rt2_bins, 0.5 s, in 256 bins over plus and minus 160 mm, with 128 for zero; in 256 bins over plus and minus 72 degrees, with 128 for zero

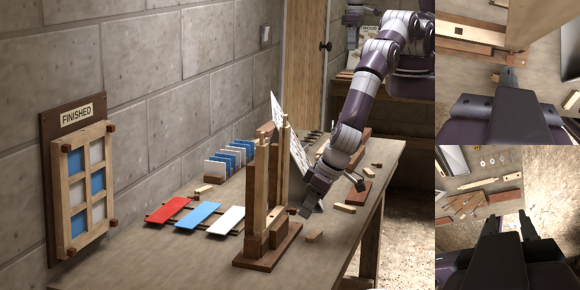R 330 -269 372, -1 0 -100, 0 -100 0, 48. L 237 696 67, 41 1 -91, 1 -100 0, 1. Base. Camera -168 2297 710, 36 -89 -27, -93 -38 1

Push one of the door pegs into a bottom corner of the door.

0 128 128 128 128 128 128 123 133 128 128 128 128 128 255 128 128 128
